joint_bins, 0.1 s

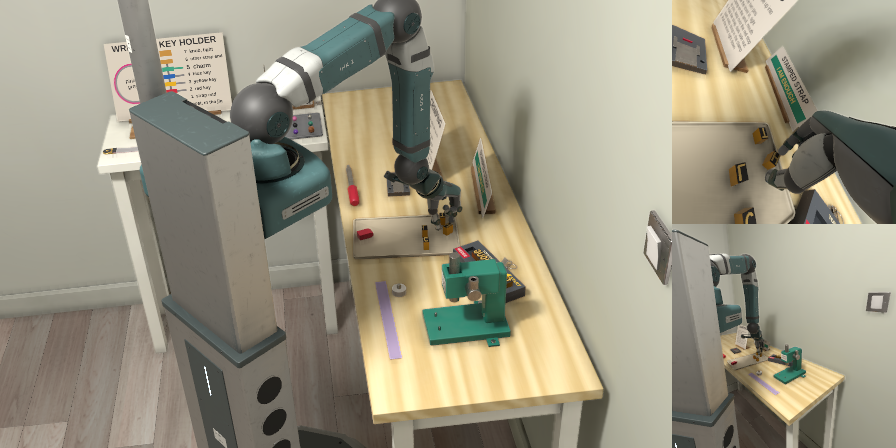R joints 4 69 113 -38 -2, 532 -21 45, 0 -2 -100, 100 -5 0, 15, tips 16 26 125, 15 69 126, 7 43 74. Torso joints 817. Base. Camera -763 -1200 1275, 52 64 -57, 74 -67 -7

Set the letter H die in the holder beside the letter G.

128 130 124 130 128 42 128 128 128 128 128 128 128 128 128 128 128 128 128
